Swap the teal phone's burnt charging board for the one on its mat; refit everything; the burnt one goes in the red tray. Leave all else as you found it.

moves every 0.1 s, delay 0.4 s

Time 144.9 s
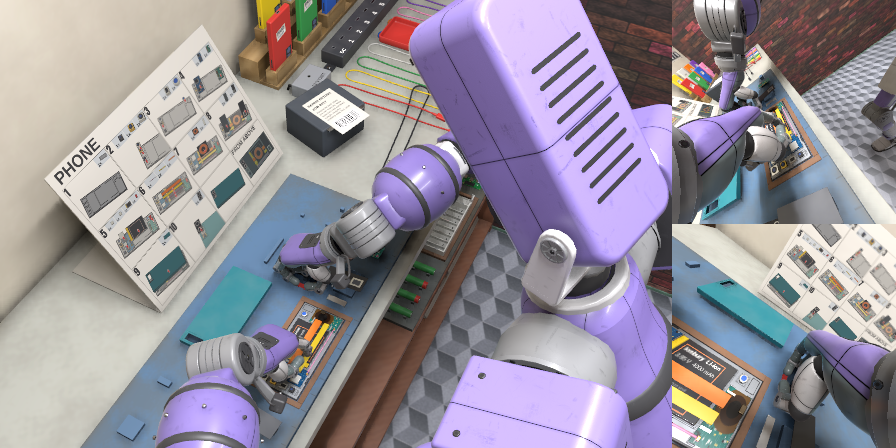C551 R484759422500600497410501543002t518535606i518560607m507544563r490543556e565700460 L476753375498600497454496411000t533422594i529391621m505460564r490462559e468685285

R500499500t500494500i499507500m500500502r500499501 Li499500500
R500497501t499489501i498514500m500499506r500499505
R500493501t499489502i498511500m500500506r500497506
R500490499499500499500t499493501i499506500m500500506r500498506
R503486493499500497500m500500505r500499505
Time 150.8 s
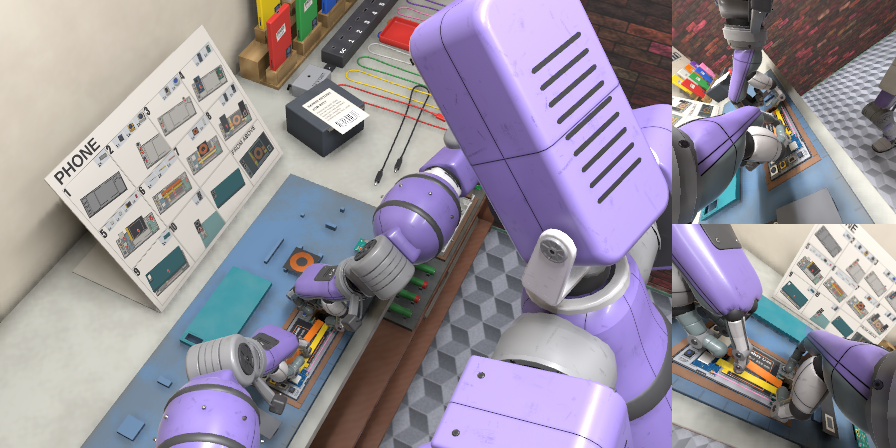C551 R491754403501600499415502552013t517526606i518565608m507544574r490540566e555705453 L476753375498600497454497411000t533422594i528394622m505460564r490462559e469686285

Rt500501500i500500501m499500500r501500500 L480498489
Rt500502499i500498499r500500499 L489499494
Rt501501500i500501500m500500501r500500501 L496501497
Rt500501500i500501500 L499501499
hold
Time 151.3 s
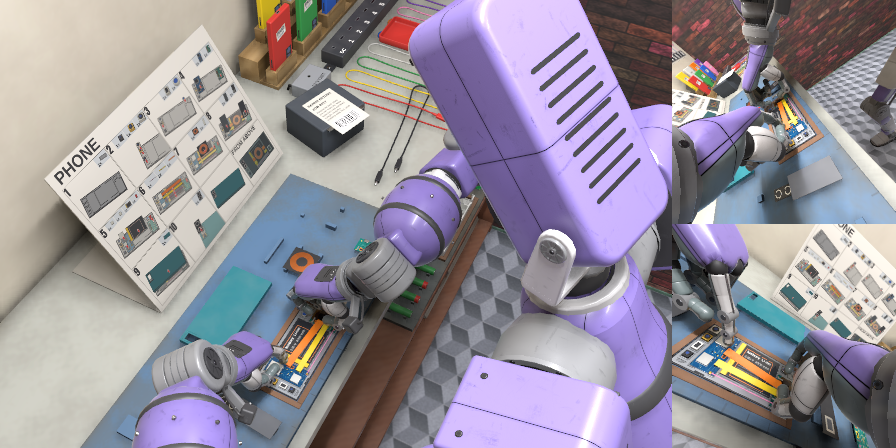C551 R491754403500600500415500552009t517529606i518562607m507544574r490540566e555705453 L466749369498600497454497411000t533422594i529390622m505460564r490462559e469682282

hold
R502502498499502498500
R504503497497503496500
R503505499498502497500
R501508500
R500508500
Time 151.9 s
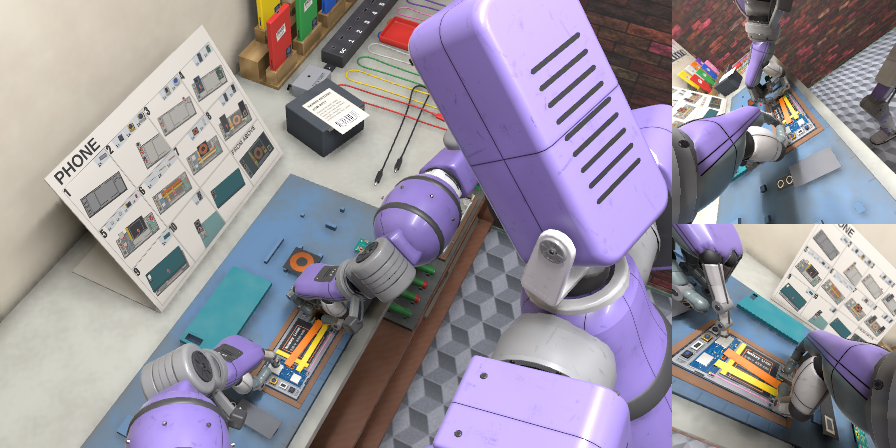C551 R491754403500600500415500552008t517531606i518563608m506544574r490540567e555705453 L464749368498600497454496411000t533422594i529390622m505460564r490462559e469682281

R500505500
R500503500
R500503500
hold
Rt501499501
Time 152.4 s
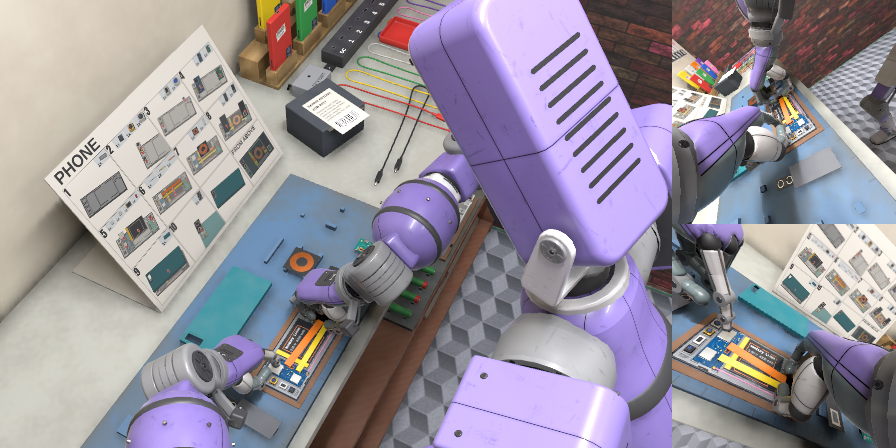C551 R492757402504600497416505555008t517531606i518563608m506544574r490540567e555707452 L464749368498600497454496411000t533422594i529390622m505460564r490462559e469682281

hold
Rt501499502
Rt500502501i500497500
Rt500504501i500495500
R499502501
Ri501495500
Rt501503501i501495500
Ri500499500
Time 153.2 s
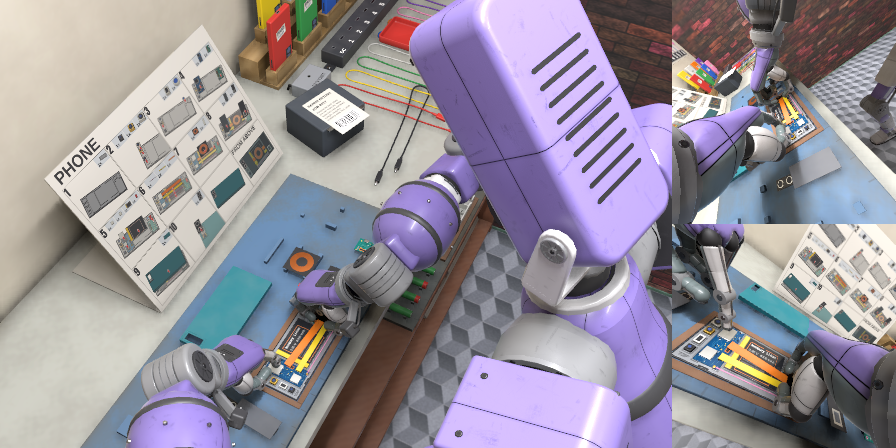C551 R492757402504600497416505554007t517531606i518563608m506544574r490540567e556707452 L465749368498600497454496411000t533422594i529390622m505460564r490462559e469682281

Ri500501499
R500503500500500499500t500499500i500498499r500500499
Rt501501499i501494498m500500498r500500498
Rt501503498i501492497m500500497r500500497
Rt501505497i501492496m500500497r500500497
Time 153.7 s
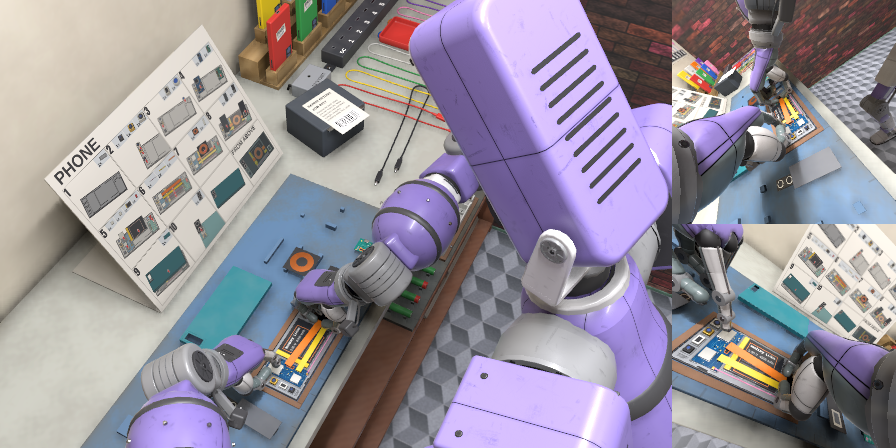C551 R491757403504600497416505554001t517535606i519558609m507544574r490540567e556707452 L464749368498600497454496411000t533422594i529390622m505460564r490462559e469682281

Rt501507497m500500497r500500497
Rm500500497r500500497
Rm500500497r500500497
Rm500500497r500500497
R501501500
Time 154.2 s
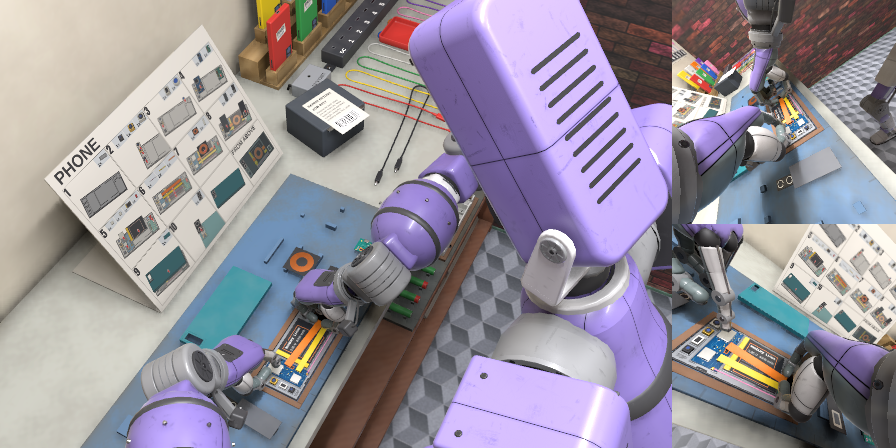C551 R491757403504600497416505554001t517534606i518557608m507544572r490540564e555707452 L464749368498600497454496411000t533422594i529390622m505460564r490462559e469682281

R501500500m500500497r500501497
R501498500e498496501
R501496500m500500497r500501498
R500493500
R500492500m500501498r500501499
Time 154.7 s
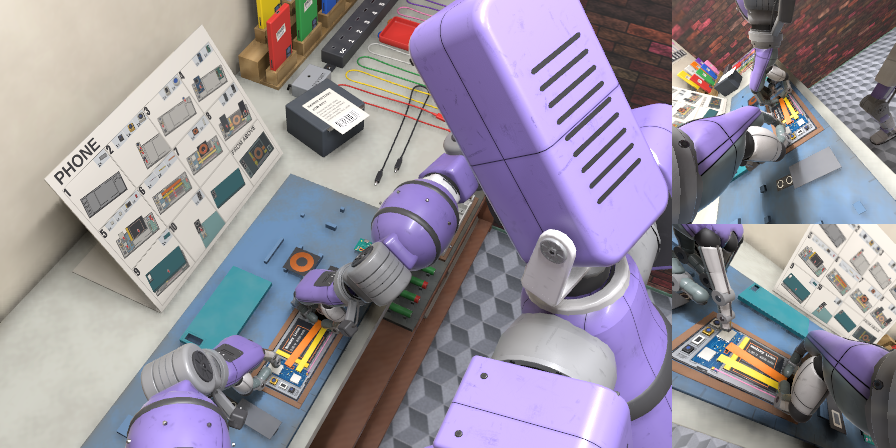C551 R491757403504600497416505554001t517534606i518557608m507544568r490540560e555707452 L464749368498600497454496411000t533422594i529390622m505460564r490462559e469682281

R500491500
R500492500
hold
hold
hold
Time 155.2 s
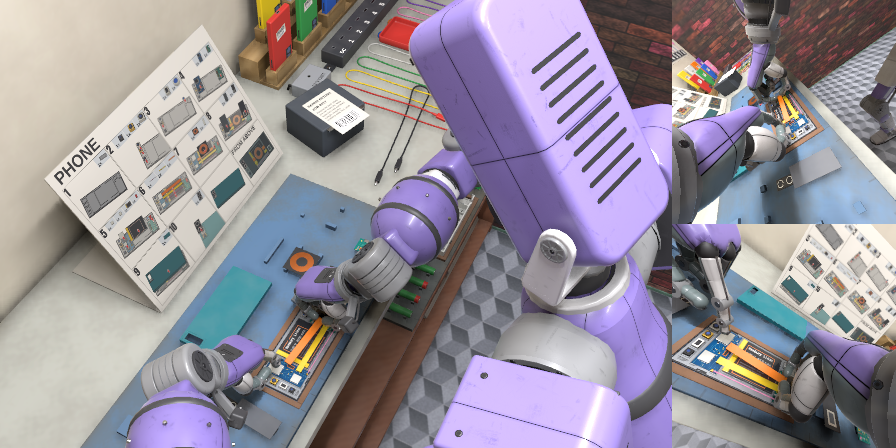C551 R492755403505600497416505554001t518534606i518557608m507544564r490542557e555705452 L464749368498600497454496411000t533422594i529390622m505460564r490462559e469682281

R505496510500499500500 L507501504
R511493522499498500500 L516502509
R516495533498497499500 L524503513
R517499540499497499500e539478525 L526504514
R505500542499497499500 L519504511
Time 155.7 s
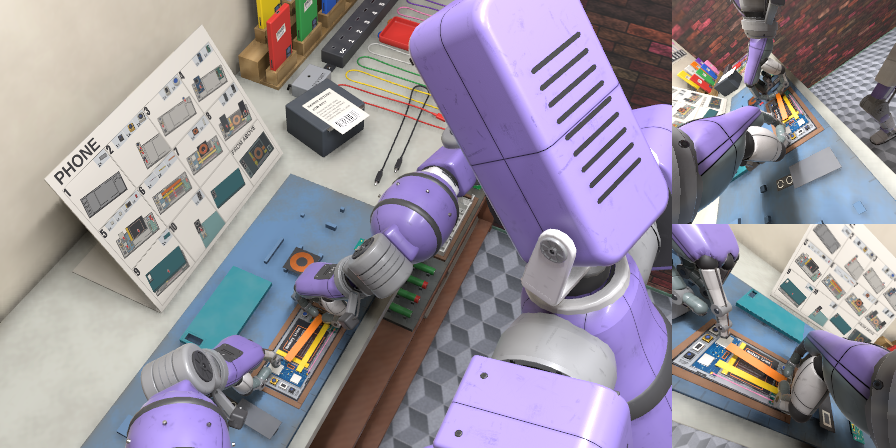C551 R492753403505600497416505554002t518534606i518557608m507545563r490542556e554705453 L464749368498600497454496411000t533422594i529390622m505460564r490462559e469682281

R491500541499497499500 L510503506
R479500540499498499500 L504503502
R472500539499498500500 L501503500
R470500538499498500500 L500502500
R472502537e491492501
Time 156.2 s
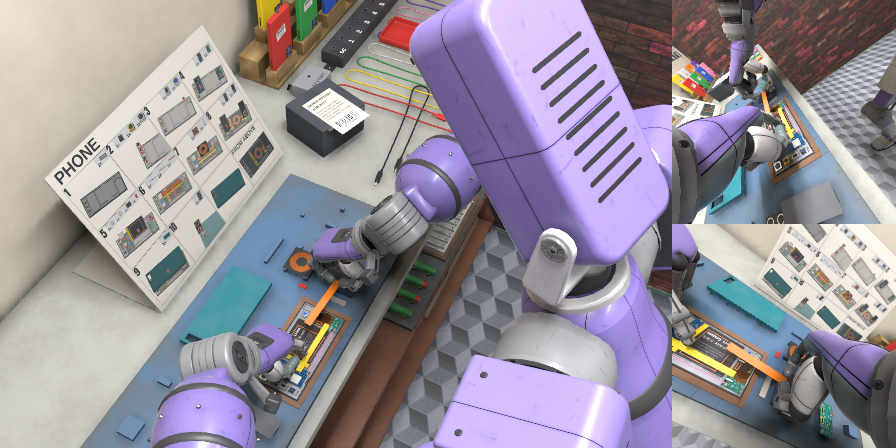C551 R498751418506600496414507550002t518534606i518557608m507545563r490542556e571696463 L475751374498600497454496411000t533422594i529390622m505460564r490462559e468684285

R479507532500499500500
R486512526500498500500
R494513518
R499510510
R501508505
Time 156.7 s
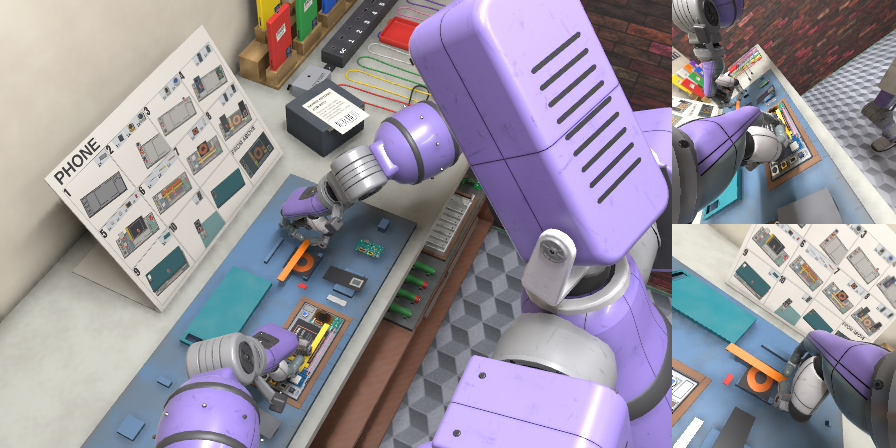C551 R484751442508600494412510547002t518534606i518557608m507545563r490542556e570690466 L476752375498600497454496411000t533422594i529390622m505460564r490462559e468685285

R501507501
R500506500
R500504500
hold
R500501500
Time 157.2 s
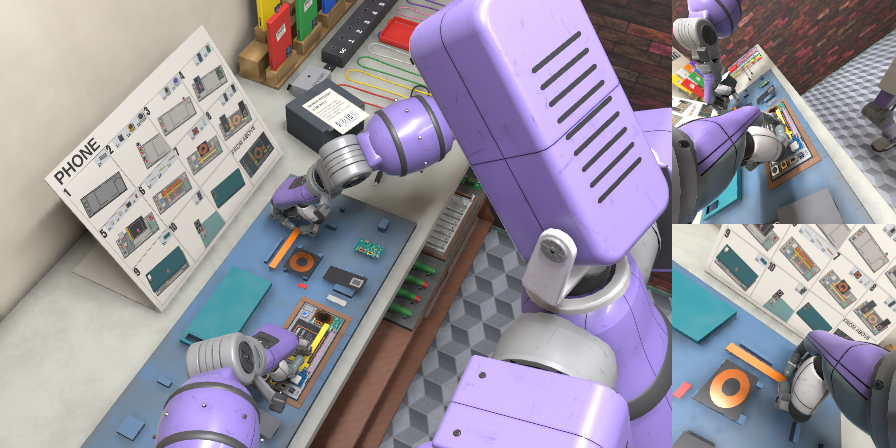C551 R480757451508600494411510545002t518534606i518557608m507545563r490542556e570691465 L476752375498600497454496411000t533422594i529390622m505460564r490462559e468685285

hold
hold
Rt500505497i501495498r500501500 L500498500
Rt500502499i500498499 L499496501
Rt500499500i500501500r500499500 L497497506
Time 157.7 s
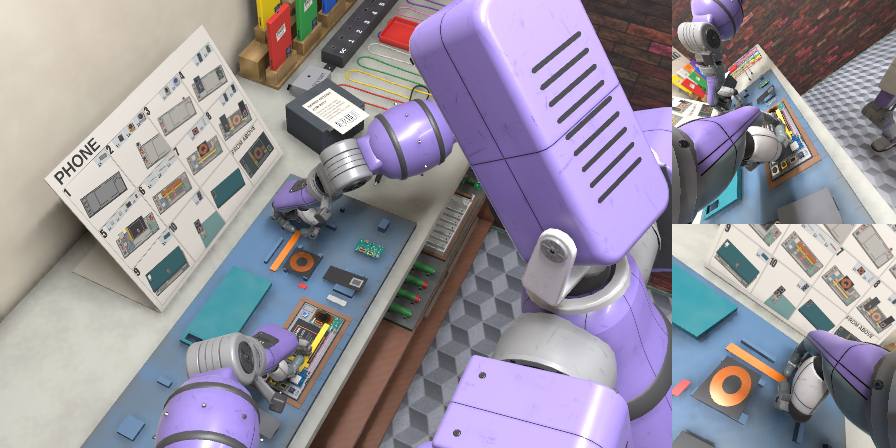C551 R481759451508600494411510545002t518534606i518557608m507545563r490542556e570692465 L476752375498600497454496411000t533422594i529390622m505460564r490462559e468685285

Rt500498500r500499500 L494500510
Rt500497500i500503500 L494501509
Rt500497500i499504500 L496502506
R500499499t500495500i499509500m500500502r500500501 L498504503
R500497500t500494500i499512500m500499505r500499505 L500506501
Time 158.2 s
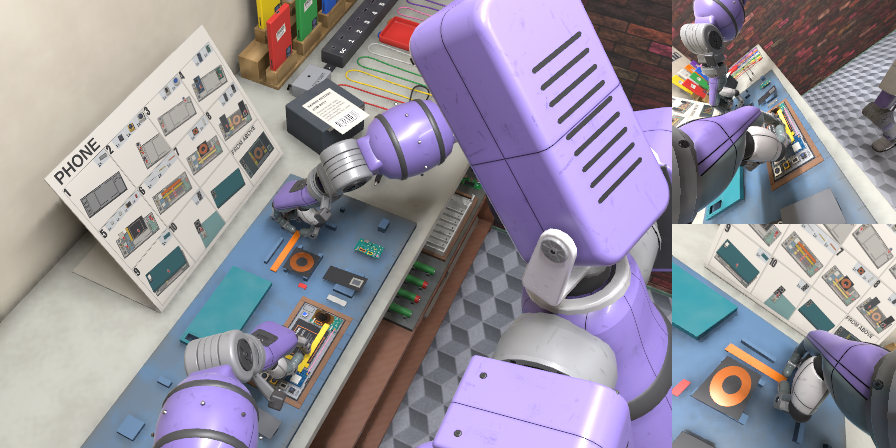C551 R481759451508600494411509545002t517534606i518557608m507545563r490543556e570692465 L476751376498600497454496411000t533422594i529390622m505460564r490462559e468685286

R500493500i499509500m500500506 L501506501
R500490499i500503500m500500506r500499506 L500506500
R503485490i500499500m500500506r500499505 L500506500i500499499
R506483479501500501500 L500507499
R509487465501501502500r500500503 Li499500500
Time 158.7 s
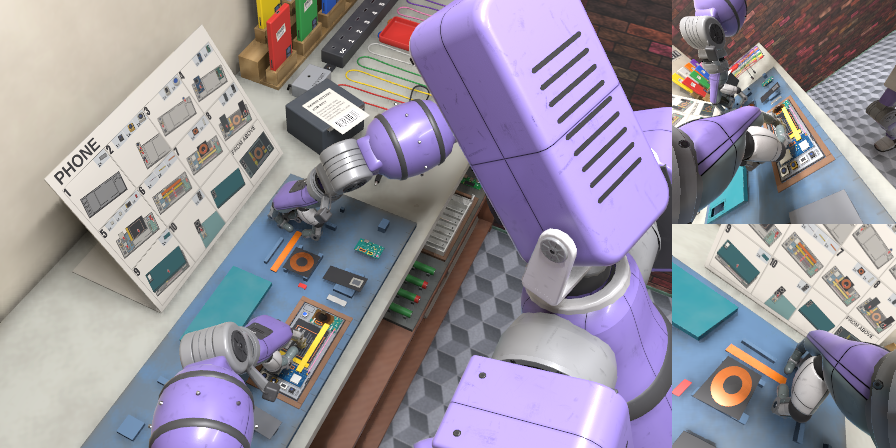C551 R481758451508600494411510545012t517528606i518565608m507545565r490542558e570692465 L474753379498600497454496411000t533422594i529390622m505460564r490462559e468686289

R512493454501502502500m499499501e494506497
R514497451502503502500e489510494 Li499501501e498498503
R514499450502503501500m500500501e485515490
R514501448501502501500e481518486 Li499502501
R514501449501502502500e479520484
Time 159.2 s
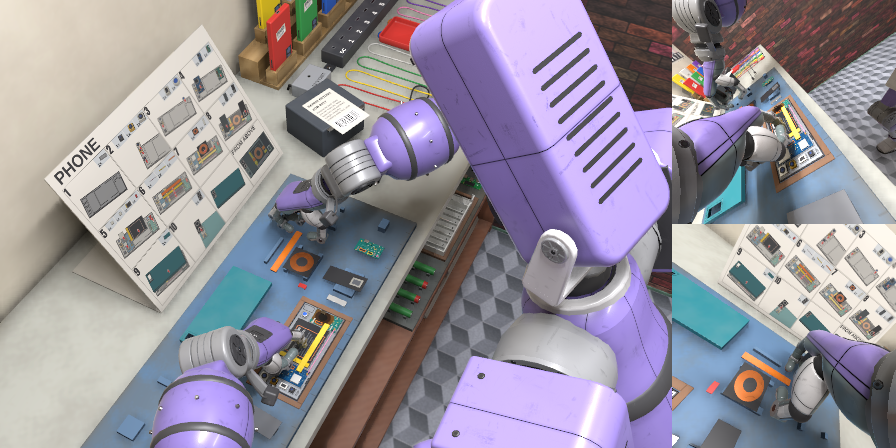C551 R483751441506600495411507546016t517525606i517568608m507544573r490540565e570691465 L474754379499600499454498411000t533422594i529389621m505460564r490462559e468687289

R512502455502502502500e479520482
R509503465e482517482
R507504475501501500500e487512486 Li499502500
R504505485
R502503493
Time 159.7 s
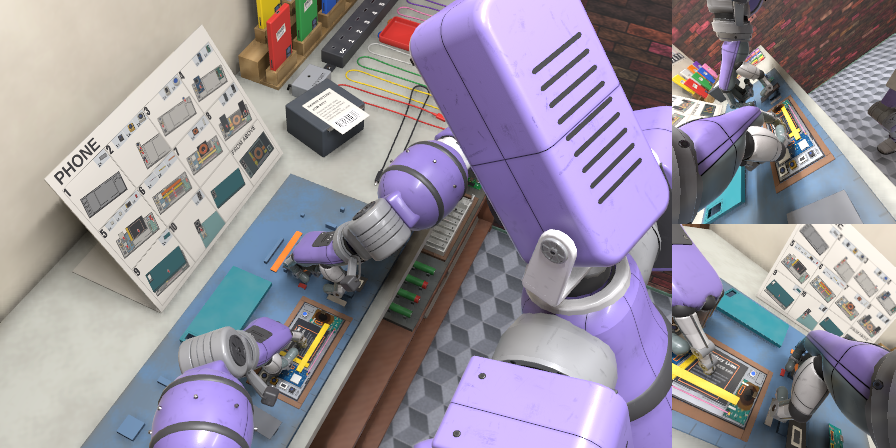C551 R491750413502600498414502550015t517525606i517568608m506544574r490540566e562699459 L474754379499600499454499411000t533422594i529389621m505460564r490462559e468686289

R501501498500500500500 Li499503501
hold
Li499504502
Li499503502
Li499504502
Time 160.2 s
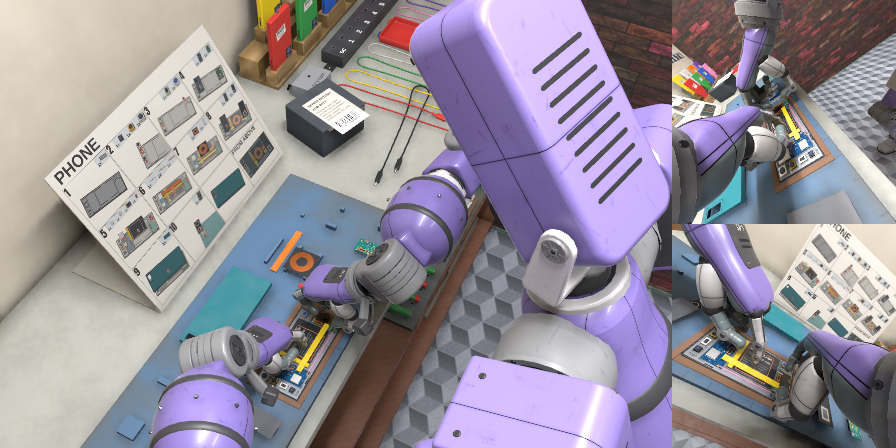C551 R494752401500600500415500552015t517525606i517568608m506544574r490540566e556705453 L474754379499600499454499411000t533422594i529389620m505460564r490462559e468686289

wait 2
R499506501t500505500i500495500
R499512501 L500506499
R500512501i500495500
R500508500t500502500i500497500
R500507500t500501500
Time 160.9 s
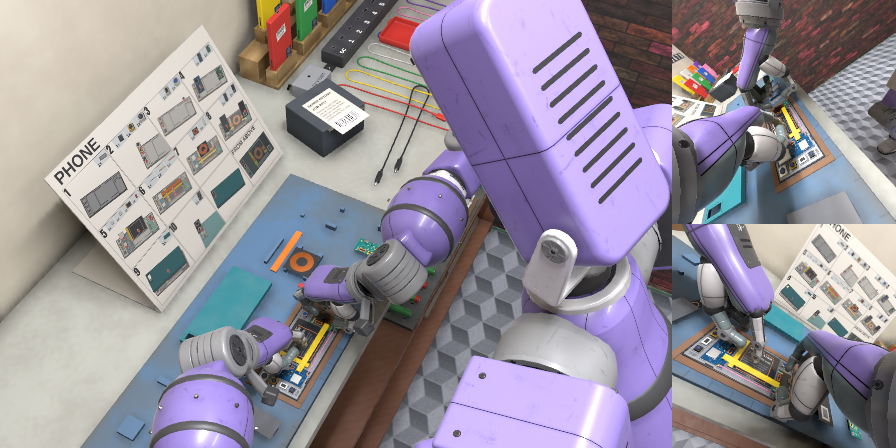C551 R494752401500600500415500552015t517525606i517568608m506544574r490540566e556705453 L474754379499600499454499411000t533422594i529390621m505460564r490462559e468686289

R500506500t500502500
R500504500t500499500i500498500
Rt501502499i501496498m500500498r500500498 Li498504502
R499502501t501504498i501493497m500500497r500500497
Rt501506498i501494497m500500497
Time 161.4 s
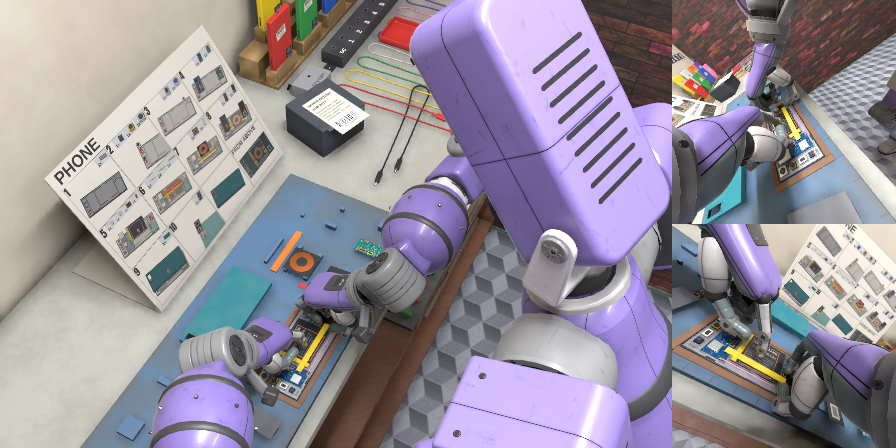C551 R494757401500600500415500552007t517531606i518562608m507544574r490540566e557707452 L474754379499600499454499411000t533422594i529390621m505460564r490462559e468686289

Rt500501501i499503502m500500502r500500502
R500501500t499498502m500500502
Rt499496503i499506502 Li499503501
Rt499496503i499503501m500500501
Rt500502502i501496501
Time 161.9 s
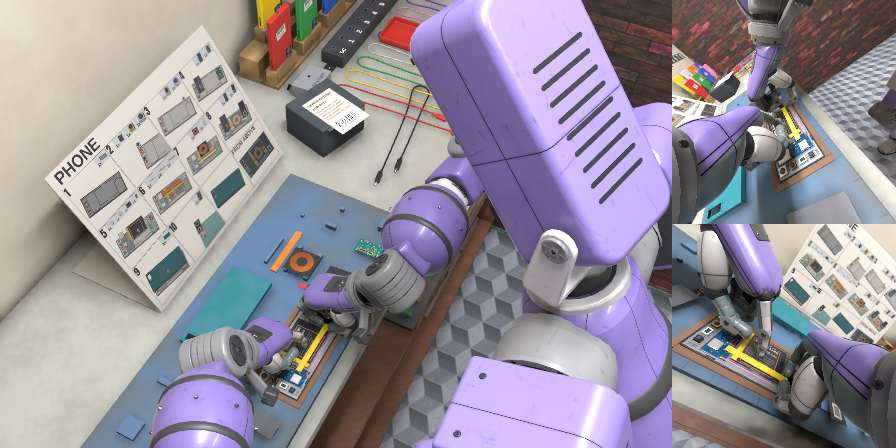C551 R494758401500600500415500552000t518535604i519557606m507544571r490540563e557708452 L474754379500600499454499411000t533422594i529390622m505460564r490462559e468686289

Ri501495500
R501502500i501495500 Li498504501
Rt500501501i500495500
Rt500499500i500497499
Rt501505497i502491495m500500497r500500497
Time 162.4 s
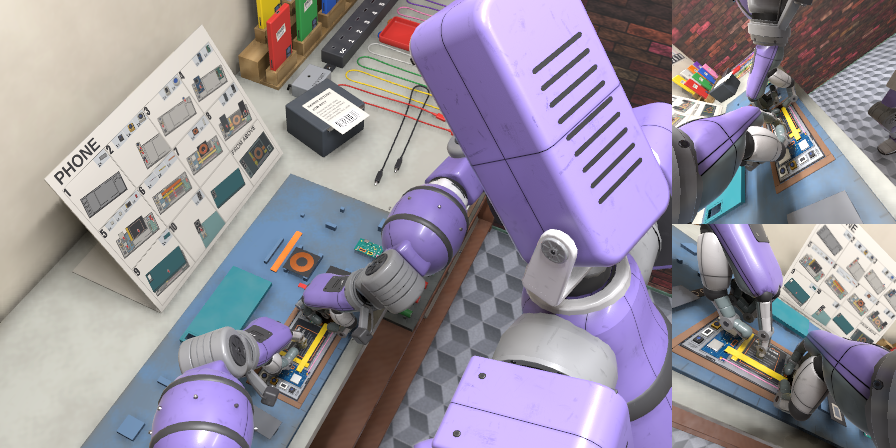C551 R494758401500600500415500552001t518536605i518560608m507544574r490540566e557708452 L474754379500600499454499411000t533422594i529390621m505460564r490462559e468686289

Rt502512492i503487490
Rt502514492i503485490m500500497r500500497
Rt501515492i502484490m500500497r500500497
Ri503484490m500500497r500500497
R500501500m500500497
R500501500i503484489m500500497r500500497
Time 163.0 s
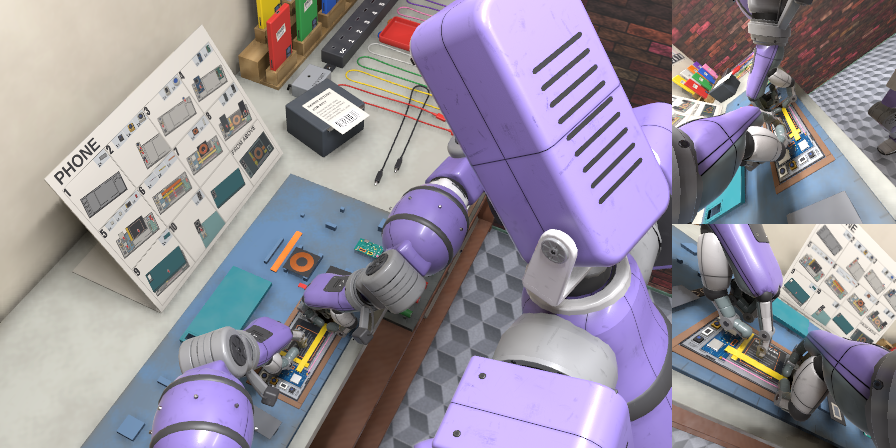C551 R494758401500600500415500552000t518537605i519556608m507544573r490541565e557708452 L474754379500600499454499411000t533422594i529390621m505460564r490462559e468686289

R500500500
R501499500t502515491m500500497r500501497
R501498501
R500498501m500500497r500501498 Li499504502
hold
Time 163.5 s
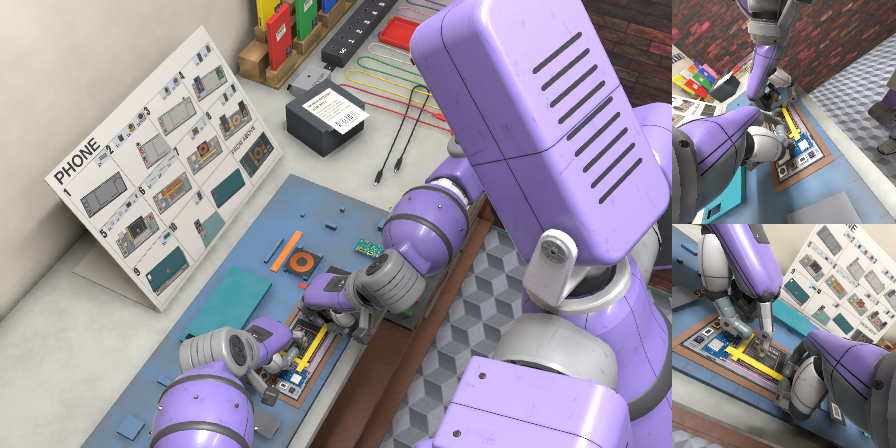C551 R494757401500600500415500552000t518537605i519557608m507544568r490541560e557708452 L474754379500600499454499411000t533422594i529390621m505460564r490462559e468686289

hold
Rm500501499r500501499
hold
hold
R500499500t501512493i503486491
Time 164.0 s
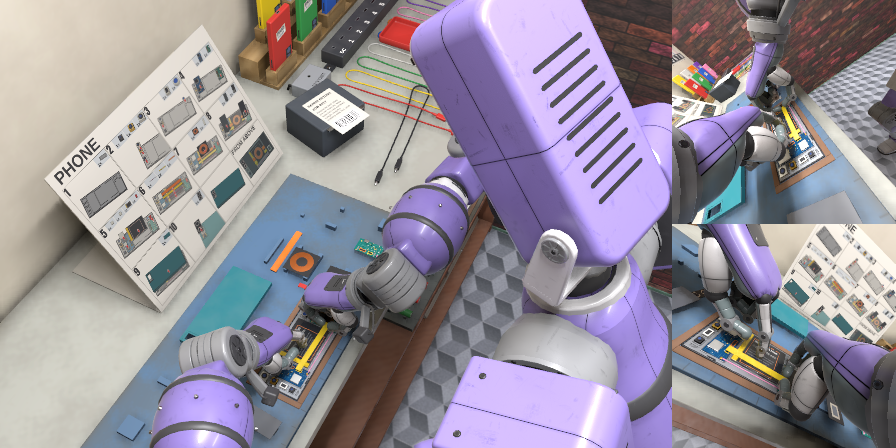C551 R494757401500600500415500552000t518537606i518557608m507544564r490542557e557708452 L474754379500600499454499411000t533422594i529390621m505460564r490462559e468686289

R500497500t501510494i503488492
R500494501t501509495i502489493
R500492501t501508496i502490494
R499492500t501507497i502491495
R499494500t501506497i502492495e496495502
R500497500
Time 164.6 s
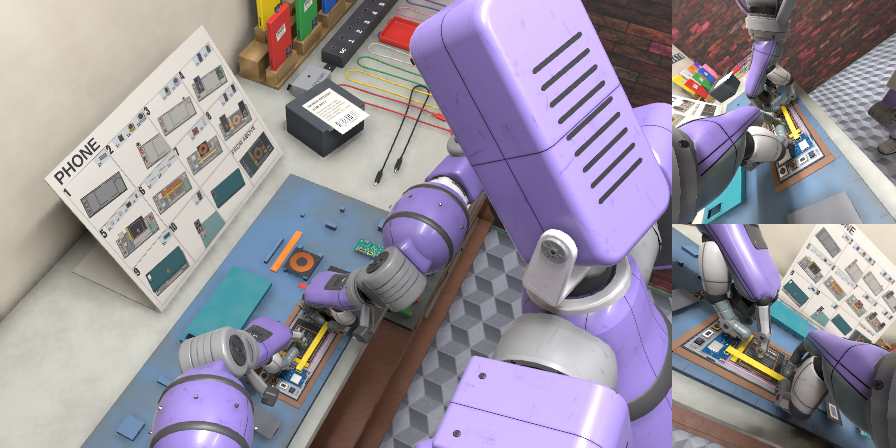C551 R494756401500600500415500552000t518537606i518556608m507545563r490543556e557707452 L474754379500600499454499411000t533422594i529390621m505460564r490462559e468686289

Ri501493496
Ri501494496 Li498504501
R499500500
hold
hold
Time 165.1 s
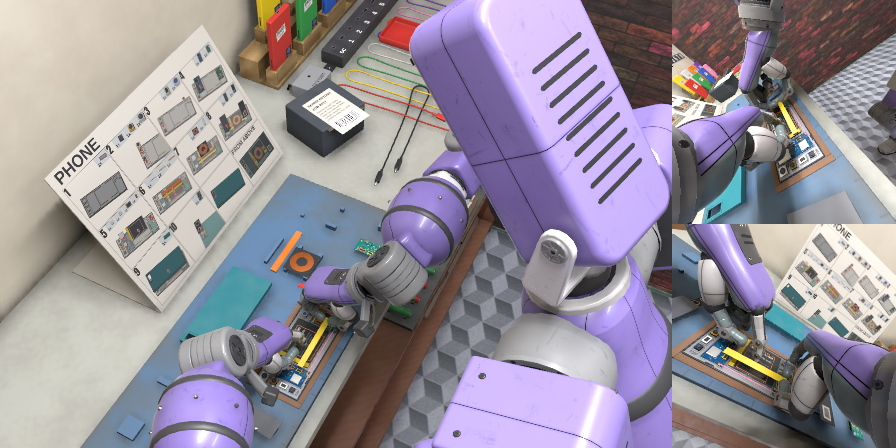C551 R494753401500600500415500552000t518536606i519556608m507545563r490543556e556706453 L474754379500600499454499411000t533422594i529390621m505460564r490462559e468686289

R505497512i500494497 L500500499
R511494524499499499500 L500495499
R517495534 L500495500i499504502
R518499539498499499500 Li501500500
R502500541e529477519 Li501497499
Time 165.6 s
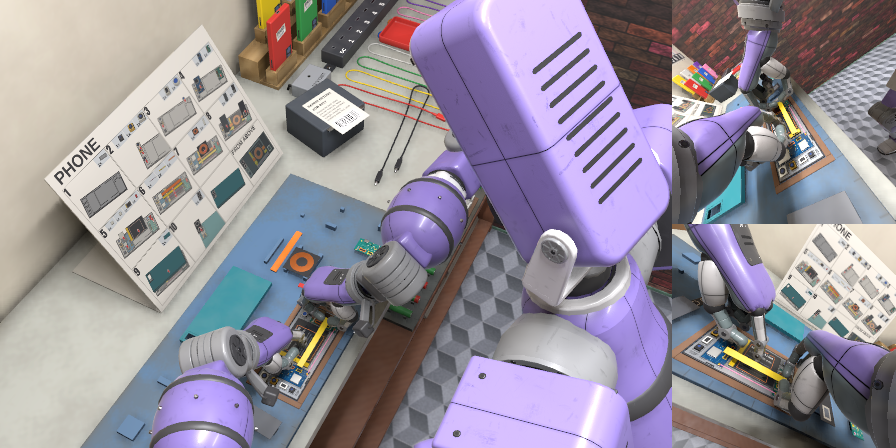C551 R494752401500600500414500552000t518536606i519556608m507545563r490543556e556706453 L474754379500600499454499411000t533422594i528390621m505460564r490462559e468686289

R484500541499500499500 Li502496499
R472500539 Li501497499
R467500536500500499500
R466500534
R464500535e486493499
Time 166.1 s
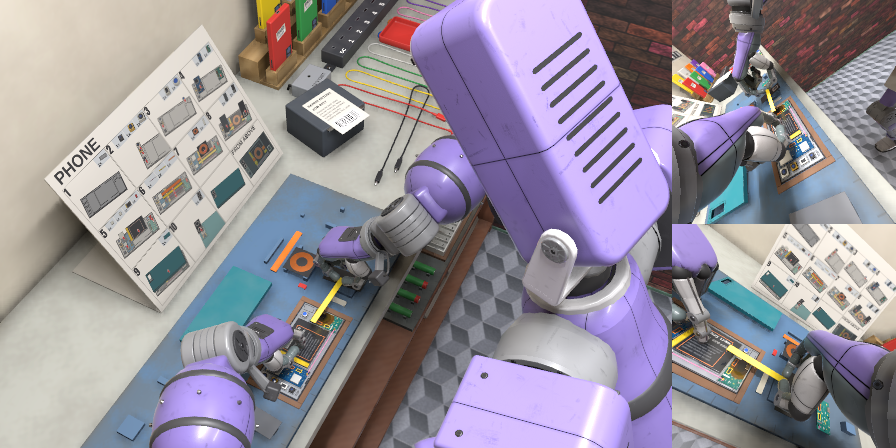C551 R499751422502600498414503551000t518536606i519556608m507545563r490543556e572696464 L474752379498600497454496411000t533422594i528392622m505460564r490462559e467685289

R466501534500499500500e485493499
R467502534e484496498
R475508530499500500500e487500496
R483512525 L500499500
R492513517
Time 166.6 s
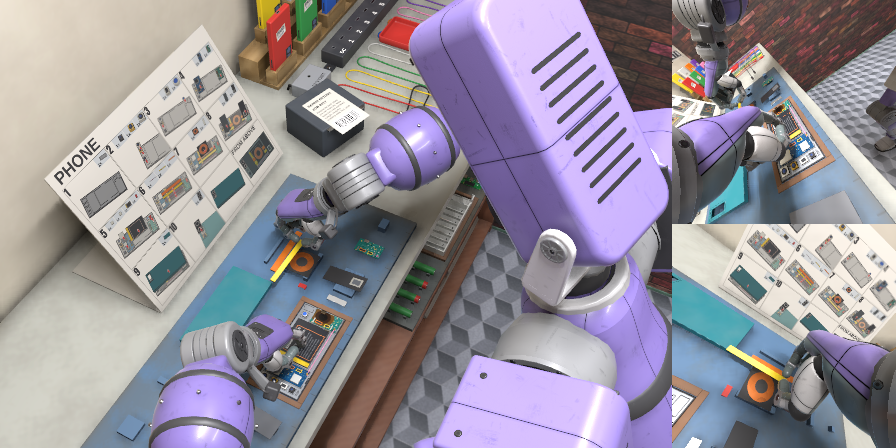C551 R481751442504600497414504550000t518536606i519556608m507545563r490543556e568691465 L474752379498600497454496411000t533422594i529390621m505460564r490462559e467685289

R498513509
R500509504
R501507501
R500505500
R500504500
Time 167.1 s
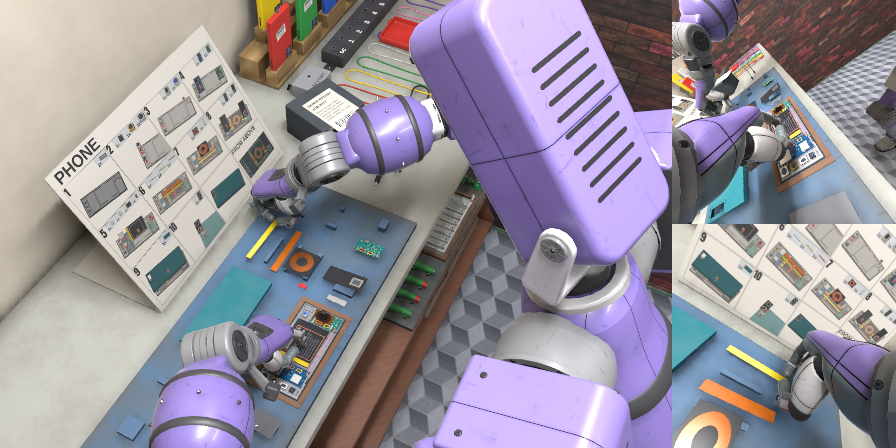C551 R471755455504600496414506550000t518536606i519556608m507545563r490543556e562691463 L474752379498600497454496411000t533422594i529390621m505460564r490462559e467685289

hold
R500502499
hold
Rt499506497
hold
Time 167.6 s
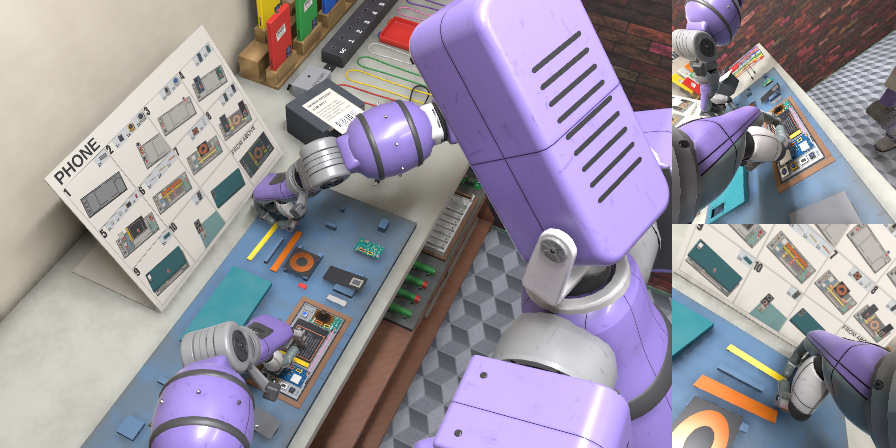C551 R471759456504600496414505550000t518536606i519556608m507545563r490543556e562693462 L474752379498600497454496411000t533422594i529390621m505460564r490462559e467685289

hold
Rt500503498i500497498 L500498500
Rt501500500i500499500 L500496500
Rt501499500i500501500 L503497497
Rt501498500i500502500 L506499493
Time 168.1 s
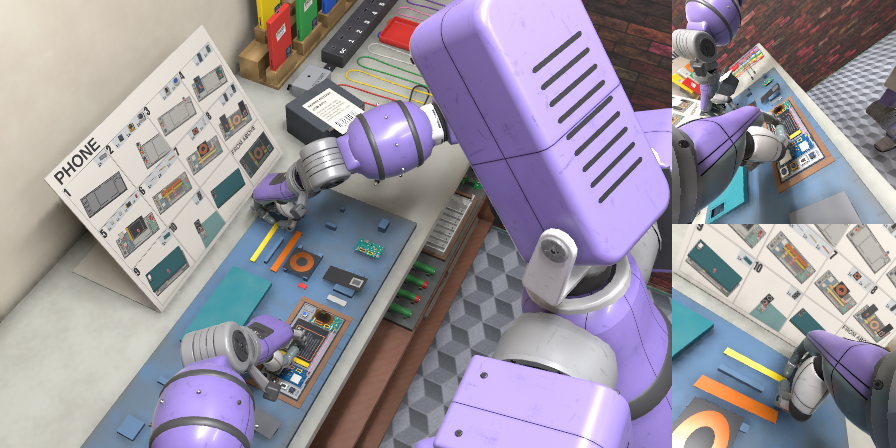C551 R470759456503600497414505550000t517536606i519556608m507545563r490543556e562693462 L474752379498600497454496411000t533422594i529390621m505460564r490462559e467685289

Rt500497500i499503500 L506501493
Rt499496500i499504501 L504502495
R500499500t499492502i498512501m500499504r500499504 L502504498
R500497500t499494501i498514500m500498507r500499505 L500506500
R500494501t500496500i499513500m500498508r500499506 L500506500
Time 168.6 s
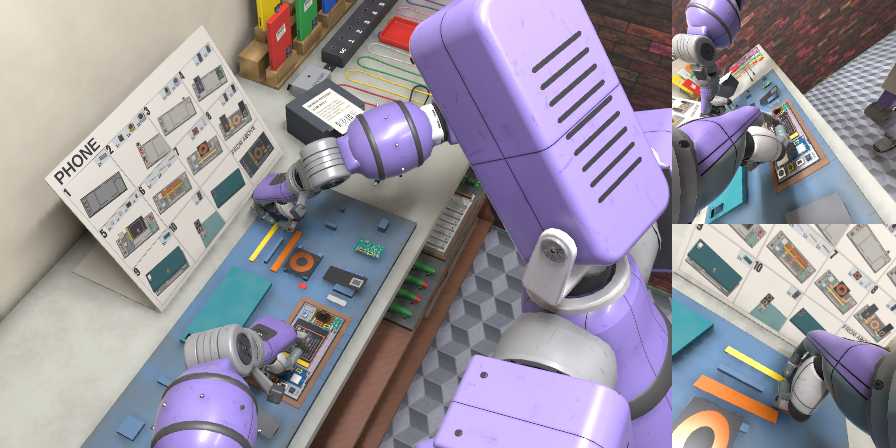C551 R471759456504600497414505550001t518535606i519556607m507545563r490543556e562693462 L476751377498600497454496411000t533422594i529390621m505460564r490462559e468684287

R500490499i500503500m499500506r500499505 L500505500
R504485491i500498500m499501504r500499505 L500505500
R509482481i500496500m500501503 L500506500
R515487469501500501500
R520493459501501501500e505502501
